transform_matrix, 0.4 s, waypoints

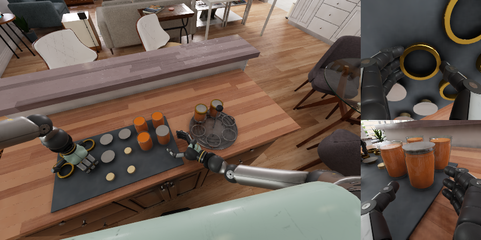R 490 -54 58, 69 71 -13, 71 -70 0, 78, tips 0 -49 145, 23 47 147, 0 47 146, -23 47 147. L 476 382 31, -1 1 -100, 68 73 0, 66, tips 0 41 145, 23 -36 146, 0 -42 146, -23 -36 146. Base. Camera 127 -14 741, 58 -12 -80, -19 -98 0
right matrix: 0.092 0.714 0.694 0.490 0.092 -0.700 0.708 -0.054 0.991 -0.001 -0.130 0.058; gripper: 0.078; thumb: 0.000 -0.049 0.145; index: 0.023 0.047 0.147; middle: 0.000 0.047 0.146; ring: -0.023 0.047 0.147
left matrix: -0.733 0.681 -0.008 0.476 0.681 0.733 0.007 0.382 0.010 0.000 -1.000 0.031; gripper: 0.066; thumb: 0.000 0.041 0.145; index: 0.023 -0.036 0.146; middle: 0.000 -0.042 0.146; ring: -0.023 -0.036 0.146
base: 0.000 0.000 0.000

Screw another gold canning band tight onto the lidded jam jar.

right matrix: 0.093 0.714 0.694 0.524 0.095 -0.700 0.708 -0.018 0.991 0.000 -0.133 0.053; ring: -0.023 0.048 0.147
left matrix: -0.832 0.554 -0.008 0.484 0.554 0.832 0.002 0.337 0.008 -0.002 -1.000 0.087; gripper: 0.051; thumb: 0.000 0.017 0.140; index: 0.023 -0.023 0.144; middle: 0.000 -0.023 0.144; ring: -0.023 -0.023 0.144
